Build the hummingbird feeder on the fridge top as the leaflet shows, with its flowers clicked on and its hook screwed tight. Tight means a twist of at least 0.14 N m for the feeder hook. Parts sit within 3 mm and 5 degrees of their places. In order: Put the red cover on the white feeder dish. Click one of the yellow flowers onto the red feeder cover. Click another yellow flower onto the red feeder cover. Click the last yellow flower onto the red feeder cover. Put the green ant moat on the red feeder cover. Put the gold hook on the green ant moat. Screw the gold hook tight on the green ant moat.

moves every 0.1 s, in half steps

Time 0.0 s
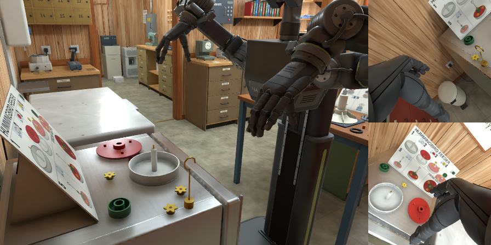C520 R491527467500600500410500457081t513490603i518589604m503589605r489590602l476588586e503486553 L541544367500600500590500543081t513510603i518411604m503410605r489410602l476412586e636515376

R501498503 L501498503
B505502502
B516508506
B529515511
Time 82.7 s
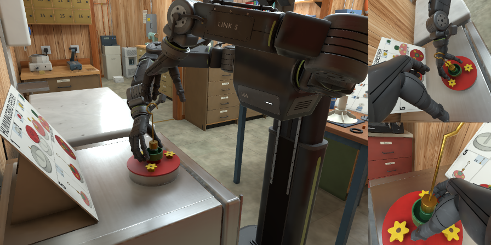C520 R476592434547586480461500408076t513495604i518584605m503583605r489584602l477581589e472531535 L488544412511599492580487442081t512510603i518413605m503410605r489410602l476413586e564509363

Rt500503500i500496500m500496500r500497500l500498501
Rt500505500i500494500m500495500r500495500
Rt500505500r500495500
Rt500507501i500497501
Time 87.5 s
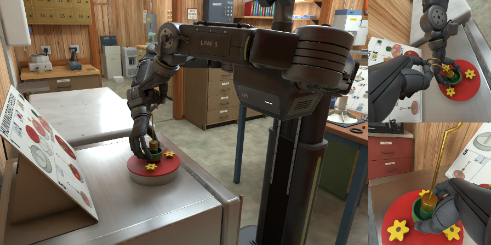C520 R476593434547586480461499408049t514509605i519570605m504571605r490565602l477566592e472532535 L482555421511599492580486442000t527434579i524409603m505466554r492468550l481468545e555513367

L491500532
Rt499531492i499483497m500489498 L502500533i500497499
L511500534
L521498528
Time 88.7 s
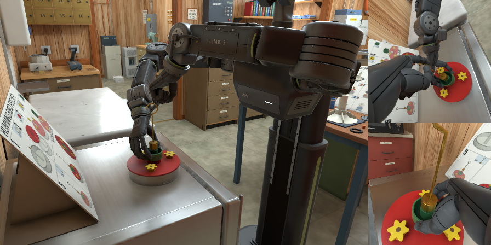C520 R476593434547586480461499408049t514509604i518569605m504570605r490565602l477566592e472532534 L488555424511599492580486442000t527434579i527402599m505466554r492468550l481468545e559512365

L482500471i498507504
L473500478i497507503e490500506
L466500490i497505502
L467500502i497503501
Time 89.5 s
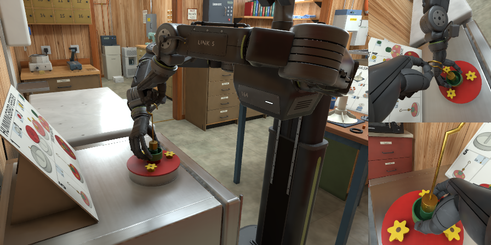C520 R476593434547586480461499408049t514508604i518569605m504570605r490565602l477566592e472531534 L481555422511599492580486442000t527434579i523414604m505466554r492468550l481468545e554512368

L510500535i499494498
L520500530i501492498
L529498523i501493498
L534498512i501494498
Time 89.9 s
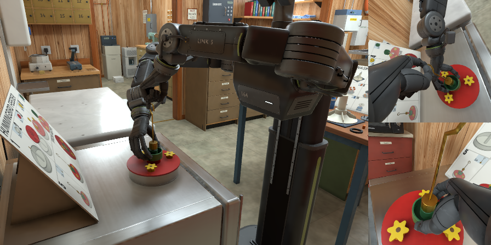C520 R476593434547586480461499408049t514508604i518569605m504570605r490565602l477566592e472531534 L483555427511599492580486442000t527434579i520407602m505466554r492468550l481468545e553511369

Rt498533492 L537498500i503497498
L534500489i504499499
L527500476i505501501
Rt498535491i498482497 L517500470i503501501
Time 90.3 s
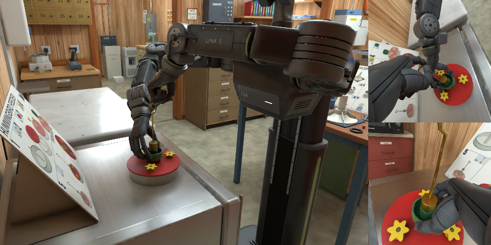C520 R476593434547586480461499408049t514508604i518569605m504570605r490565602l477566592e472531534 L487555427511599492580486442000t527434579i522402599m505466554r492468550l481468545e557512366

L508500465i503503501e517502489
L495500468i501508503
L484500468
L474500476
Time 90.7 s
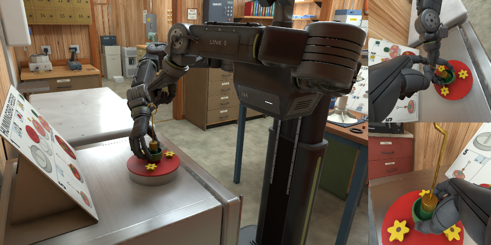C520 R476593434547586480461499408049t514509604i518569605m504570605r490565602l477566592e472532534 L488555422511599492580486442000t527434579i528402599m505466554r492468550l481468545e559512365

L467500486i496506503
L466500499i495505502
L468500512i495504502
L474500522i497501501
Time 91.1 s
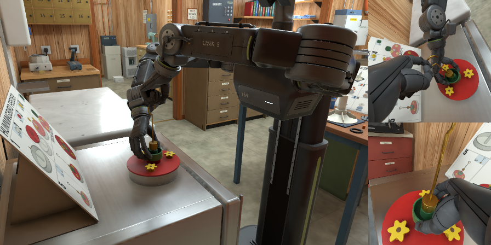C520 R476593434547586480461499408049t513509604i518569605m504570605r490565602l477566592e472532534 L483555420511599492580486441000t527434579i526413603m505466554r492468550l481468545e556513367

L482500529i497498500
L495500534i497498500
L506500535i498497499
L516500532i500496499
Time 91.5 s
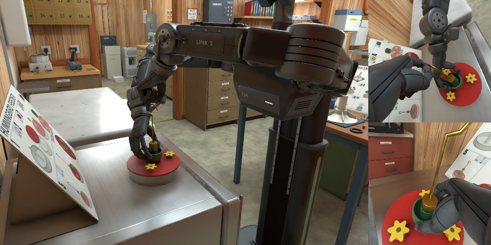C520 R476593434547586480461499408049t513509604i518569605m504570605r490565602l477566592e472531534 L481555424511599492580486442000t527434579i521416605m505466554r492468550l481468545e553512369

Rt498534492 L527500526i501494498
L535500515i503495498
L539500504i504496498e520492488
L537500491i505496498
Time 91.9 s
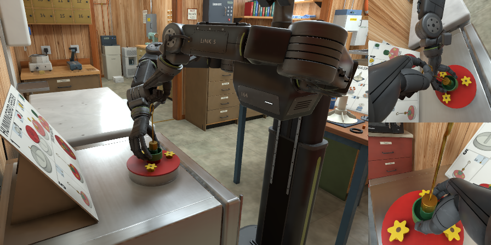C520 R476593434547586480461499408049t513508604i518569605m504570605r490565602l477566592e472531535 L484555428511599492581486442000t527434579i520408602m505466554r492468550l481468545e554511368

Rt498533492i499483498 L530500480i505499499
L520500472i503501500
L510500466i503504502
L498500467i501506503
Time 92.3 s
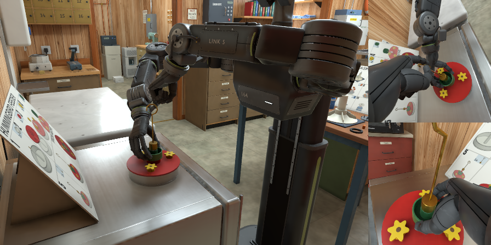C520 R476593434547586480461499408049t513509604i518569605m504570605r490565602l477566592e472531534 L488556424511599492580486442000t527434579i526401599m505466554r492468550l481468545e558511365

L486500467
L478500474i498507503
L470500483i498505502
L466500495i496505502
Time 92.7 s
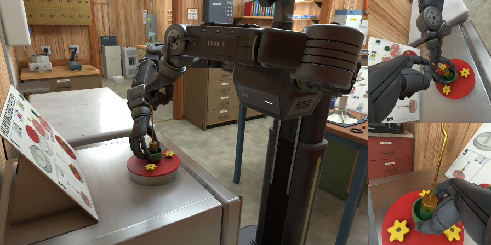C520 R476593434547586480461499408049t513509604i518569605m504570605r490565602l477566592e472531534 L486555420511599492580486441000t527434579i528409602m505466554r492468550l481468545e558513365

L466500508i496502501
L472500521i495500500
L480502528i495498500
L492500535i497497499
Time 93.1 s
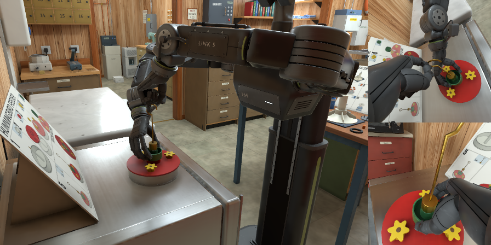C520 R476593434547586480461499408049t513508604i518569605m504570605r490565602l477566592e472531534 L481556422511599492580486442000t527434579i523414604m505466554r492468550l481468545e554513368

L504500534
L515500531i501496499e496488507
L525500525i501495499
L531500518i502494498
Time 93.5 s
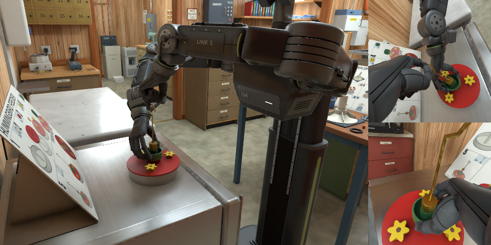C520 R476593434547586480461499408049t513508604i518569605m504570605r490565602l477566592e472531535 L482556427511599492580486442000t527434579i520411603m505466554r492468550l481468545e553511369

L537500507i504495498
L537500495i505496498
L532500484
L524500474i503501500
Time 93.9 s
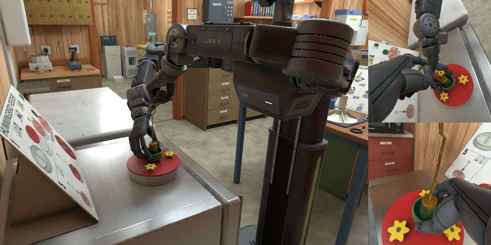C520 R476593434547586480461499408049t513509604i518569605m504570605r490565602l477566592e472531535 L487556427511599492581486442000t527434579i524402599m505466554r492468550l481468545e556511367

L513500468i502504502
L501500466i501506503
L489500466i500507504
L479500472
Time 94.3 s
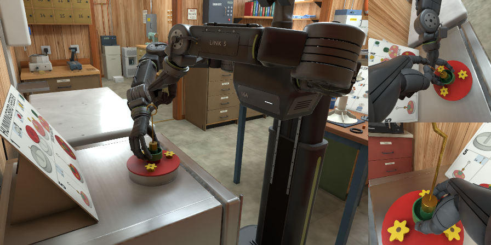C520 R476593434547586479461499408049t513509604i518569605m504570605r490565602l477566592e472531534 L488556422511599492580486442000t527434579i528403600m505466554r492468550l481468545e559512365

L472500480
L472500489
Li496502501
Li496499500
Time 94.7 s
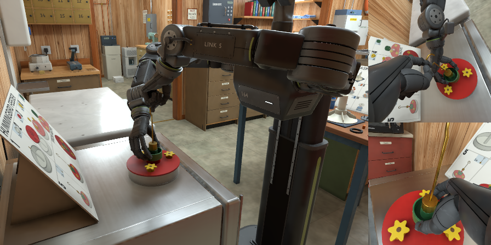C520 R476593434547586480461499408049t513509604i518569605m504570605r490566602l477566592e472531534 L484556420511599492580486441000t527434579i528411604m505466554r492468550l481468545e557513366

Li495498499
Li495497498
Li494497498
Li494498499
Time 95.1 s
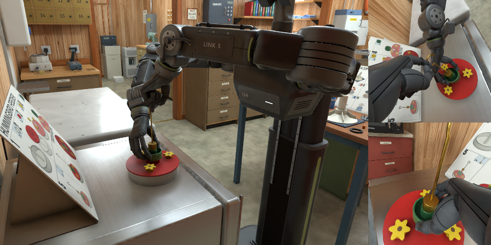C520 R476593434547586480461499408049t512509604i518569605m503571605r490566602l477566592e472532534 L484556420511599492580486441000t527434579i527413603m505466554r492468550l481468545e557513366

Li495497499
Rt500534492i499482497 Li495496498
L501488498i494496498
L508468498500494500500i494495498e508478502
L525472496498490499500i494494499
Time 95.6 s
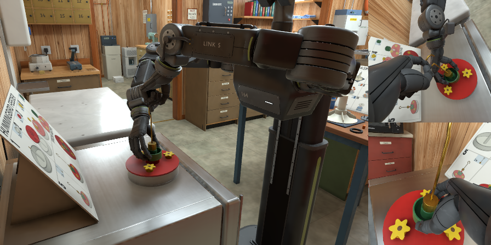C520 R475593434547586480461499408048t513509604i518570605m503571605r490566602l477566592e472531534 L484555420511599492580486441000t527434579i525413602m505466554r492468550l481468545e557513366

L550506496497486496500i496494499
L560544495496486495500i502499500
L553568495497488496500i504501501
L536578497499492497500
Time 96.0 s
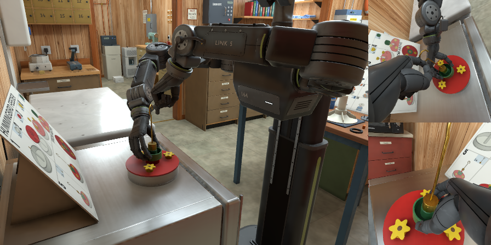C520 R476593434547586480461499408048t513509604i518570605m503571605r490566602l477566592e472531534 L491558419513599491584484448000t527434579i522407602m505466554r492468550l481468545e562512363

L521582500e503530490
R503506502 L511584501
R503500502 L506584501
R503498502t500517498i499491500m500494500r500498500 L504584500
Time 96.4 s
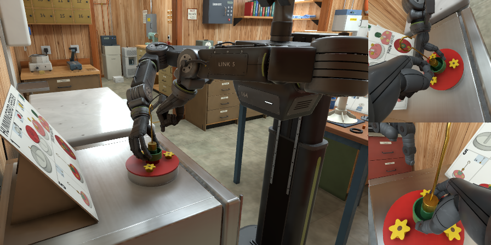C520 R475593434547586480461499408048t513509604i518570605m503571605r490566602l477566592e472531534 L494570418514599491584483449000t527434579i524408602m505466554r492468550l481468545e563517361

Rt501500500i500499500m500499500r500499500 L502584501
Rt500499500i500501500m500501500r500501500l500501500 L502582501
Rt500499500i500501500m500502500r500502500l500502500 L502582501e487534502
R504498500502496501500i500501500l500503500 L503580502e486532504
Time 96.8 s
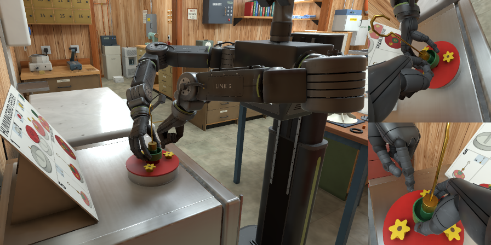C520 R476593434547586480461500408053t513507604i518572605m503573605r490568602l477567592e472531535 L494585418515599491584483449000t527434579i524408602m505466554r492468550l481468545e561523361

R503494499501490503500t500499500i500502500m500502500r500502500l500503500 L503574502e490534501
R501488498502480505500t500492500i500508500m500507500r500509500l501507500 L503562502
R499482497502470505500t500494500i500507500l501507499 L503550499
R499478497501464507500t500497500i499503500m500503500r500505500l501504499 L503538499
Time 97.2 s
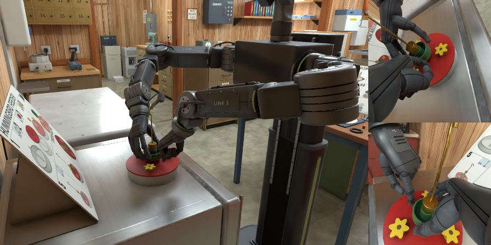C520 R476592434547587484467500406062t513503605i518577606m503577605r490573603l477573592e472532534 L494594419515599491584483449000t527434579i524408602m505466554r492468550l481468545e560528361

R499478497501462507500t500501500i499498500m500498500l500503499 L502530501
R499478497501466507500t500505500i500495500m500494500r500494500l499497500 L502524501
R501478498502472505500t500511500i500490500m500489500r500490500
R498480499501480503500t500507500i500494500m500492500r500497500l500497500 Li501500500
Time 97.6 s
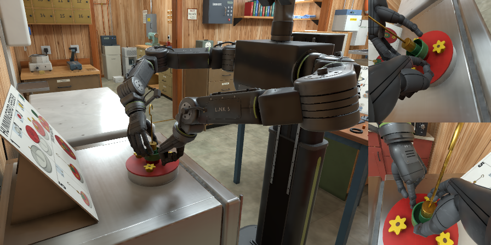C520 R476588434545589494488500401055t513506605i518573606m503573605r490571602l477571592e471535531 L494598418513599492585485449000t527434579i523407602m505466554r492468550l481468545e560530361

Rt500512500i500495500m500497500r500498500l500499500 Li501500500
Rt500501500i500499500m500498500r500498500 Li501501500
Rt500504500i500497500m500498500r500496500l500497500
Rt501516497i500490499m500493499r500493500l500493500 Li501500500
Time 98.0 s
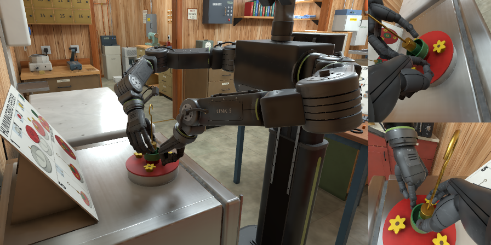C520 R475586434545589497493500400043t513513605i518569606m503568605r490568603l477570592e471535529 L494598418511599494585487449000t527434579i524408602m505466554r492468550l481468545e561531361

Rt500501500i500498500m500498500r500498500l500500499 Li501500500
Rt500501500i500496500m500495500r500495500l500497500
Rt500507499i500495500m500498500r500495500l500495500
Rt502527492i499485497m500493499r500497500l500496500
